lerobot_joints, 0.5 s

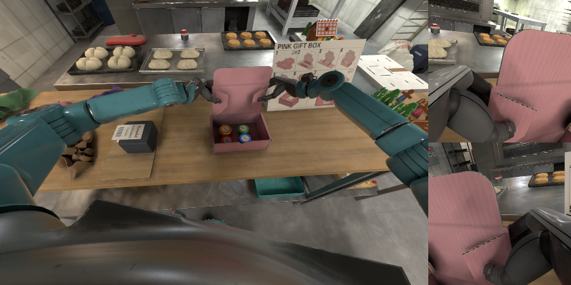R joints 71 30 -68 63 113 -42 10, 622 -74 168, -21 76 -62, 96 27 0, 12, tips 16 30 123, 21 57 123, 4 58 123. L joints 64 44 -72 105 31 -39 108, 579 85 168, 21 -76 -62, -96 -27 0, 10, tips 16 -30 122, 20 -54 123, 4 -55 123. Torso joints 349. Base. Camera 124 14 542, 54 11 -83, 19 -98 0
{"right_j1.pos": 71.2, "right_j2.pos": 30.2, "right_j3.pos": -68.0, "right_j4.pos": 62.8, "right_j5.pos": 112.7, "right_j6.pos": -41.7, "right_j7.pos": 10.2, "right_grip.pos": 13, "right_thumb_x.pos": 15.8, "right_thumb_y.pos": 30.2, "right_thumb_z.pos": 122.5, "right_index_x.pos": 20.6, "right_index_y.pos": 56.6, "right_index_z.pos": 123.5, "right_middle_x.pos": 4.0, "right_middle_y.pos": 58.0, "right_middle_z.pos": 123.5, "left_j1.pos": 64.0, "left_j2.pos": 44.3, "left_j3.pos": -71.8, "left_j4.pos": 104.8, "left_j5.pos": 30.7, "left_j6.pos": -39.5, "left_j7.pos": 108.2, "left_grip.pos": 10, "left_thumb_x.pos": 15.7, "left_thumb_y.pos": -30.3, "left_thumb_z.pos": 122.4, "left_index_x.pos": 20.4, "left_index_y.pos": -54.4, "left_index_z.pos": 123.4, "left_middle_x.pos": 4.0, "left_middle_y.pos": -55.2, "left_middle_z.pos": 123.4, "t1.pos": 348.8, "forward.pos": 0.0, "left.pos": 0.0, "turn_left.pos": 0.0}

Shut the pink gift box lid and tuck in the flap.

{"right_j1.pos": 71.4, "right_j2.pos": 29.4, "right_j3.pos": -67.7, "right_j4.pos": 61.2, "right_j5.pos": 112.8, "right_j6.pos": -42.2, "right_j7.pos": 9.5, "right_grip.pos": 0, "right_thumb_x.pos": 15.7, "right_thumb_y.pos": 39.7, "right_thumb_z.pos": 120.2, "right_index_x.pos": 20.2, "right_index_y.pos": 46.6, "right_index_z.pos": 120.4, "right_middle_x.pos": 4.0, "right_middle_y.pos": 52.1, "right_middle_z.pos": 122.0, "left_j1.pos": 64.2, "left_j2.pos": 44.2, "left_j3.pos": -71.8, "left_j4.pos": 103.9, "left_j5.pos": 31.4, "left_j6.pos": -39.0, "left_j7.pos": 107.7, "left_grip.pos": 0, "left_thumb_x.pos": 15.6, "left_thumb_y.pos": -38.5, "left_thumb_z.pos": 120.6, "left_index_x.pos": 20.0, "left_index_y.pos": -45.9, "left_index_z.pos": 120.7, "left_middle_x.pos": 4.7, "left_middle_y.pos": -46.7, "left_middle_z.pos": 122.2, "t1.pos": 348.8, "forward.pos": 0.0, "left.pos": 0.0, "turn_left.pos": 0.0}
